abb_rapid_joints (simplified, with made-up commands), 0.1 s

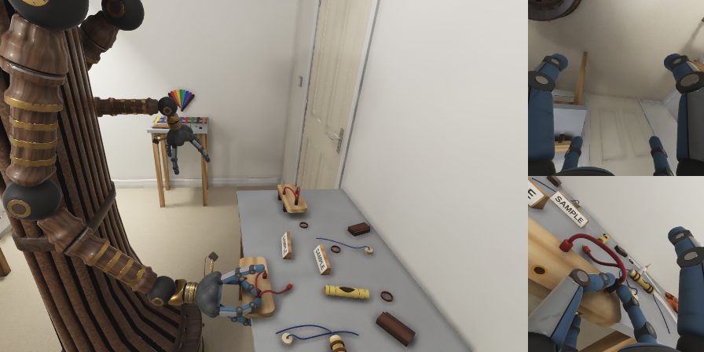R joints -3 -23 6 69 9 42 85, 490 -321 45, 99 -15 -4, -15 -99 2, 11, tips 0 -16 178, 116 0 177, 0 15 178, -115 0 177. L joints -8 -51 21 140 2 -76 -32, 238 425 190, 23 26 -94, -87 48 -8, 195, tips 0 110 179, 110 0 179, 0 -110 179, -110 0 179. Torso joints 605. Base. Camera 380 -902 757, 16 88 -45, 99 -15 6
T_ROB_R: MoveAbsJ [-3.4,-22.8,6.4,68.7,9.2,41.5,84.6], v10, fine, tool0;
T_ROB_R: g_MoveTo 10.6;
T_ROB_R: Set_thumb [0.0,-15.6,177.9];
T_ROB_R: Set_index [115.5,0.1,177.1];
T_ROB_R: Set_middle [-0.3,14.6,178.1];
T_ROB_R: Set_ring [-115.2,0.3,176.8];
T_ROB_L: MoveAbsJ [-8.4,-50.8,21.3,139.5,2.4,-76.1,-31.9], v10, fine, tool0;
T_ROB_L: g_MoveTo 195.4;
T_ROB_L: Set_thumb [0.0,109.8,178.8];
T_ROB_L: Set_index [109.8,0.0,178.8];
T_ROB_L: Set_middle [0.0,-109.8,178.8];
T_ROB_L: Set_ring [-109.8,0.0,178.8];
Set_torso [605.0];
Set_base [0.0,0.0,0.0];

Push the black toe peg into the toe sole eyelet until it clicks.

T_ROB_R: MoveAbsJ [-3.5,-22.5,6.4,67.8,9.2,42.1,84.7], v40, fine, tool0;
T_ROB_R: g_MoveTo 0.0;
T_ROB_R: Set_thumb [0.0,-8.8,174.3];
T_ROB_R: Set_index [116.0,0.1,176.3];
T_ROB_R: Set_middle [-0.6,3.7,172.1];
T_ROB_R: Set_ring [-115.3,0.3,176.7];
T_ROB_L: Set_middle [0.0,-109.9,178.8];
Set_base [0.0,-0.2,0.0];
